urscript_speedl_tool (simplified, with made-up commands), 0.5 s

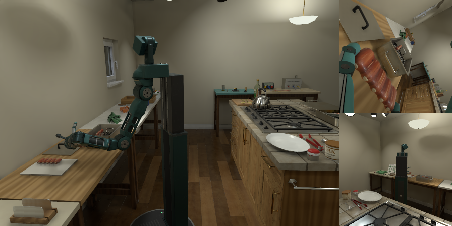R -621 508 1413, -17 17 97, 84 -49 23, 148, tips 0 -78 156, 89 51 141, -86 50 143. Base. Camera 685, -1 24 97, 100 3 0

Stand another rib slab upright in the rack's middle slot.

speedl(in_tool([0.213, 0.080, 0.033, -0.03, 0.25, -0.46]), a=5)
rq_move(0)
set_thumb([0.000, 0.000, 0.000])
set_index([0.000, 0.000, 0.000])
set_middle([0.000, 0.000, 0.000])
set_base([0.000, 0.000, 0.000])
